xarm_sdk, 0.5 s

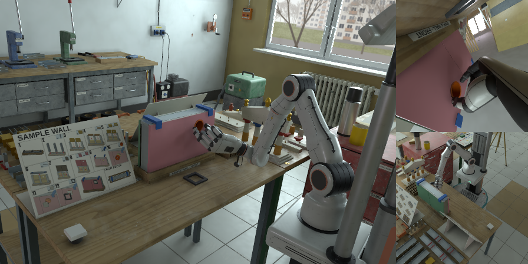R 685 -66 197, 90 -6 44, 6 100 1, 34, tips 24 29 177, 24 108 179, 7 62 106, -14 57 94, -30 55 85. Base. Camera -183 1143 759, 55 -75 -36, -78 -62 9
arm.set_servo_cartesian([685.3, -65.7, 197.2, 0.8, 64.0, -3.0])
arm.set_gripper_position(213)
arm.move_thumb(24.2, 29.4, 176.8)
arm.move_index(24.3, 107.6, 179.1)
arm.move_middle(6.7, 62.2, 106.0)
arm.move_ring(-13.8, 57.2, 93.9)
arm.move_little(-30.3, 55.4, 84.8)
base.move(0.0, 0.0, 0.0)

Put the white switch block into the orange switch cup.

arm.set_servo_cartesian([667.6, -64.2, 197.8, 0.4, 64.2, -3.4])
arm.set_gripper_position(219)
arm.move_thumb(21.3, 27.0, 176.6)
arm.move_index(24.0, 105.5, 178.3)
arm.move_middle(7.3, 62.2, 105.9)
arm.move_ring(-14.2, 57.1, 93.7)
arm.move_little(-29.6, 55.3, 84.4)
base.move(-0.9, 0.0, 0.0)
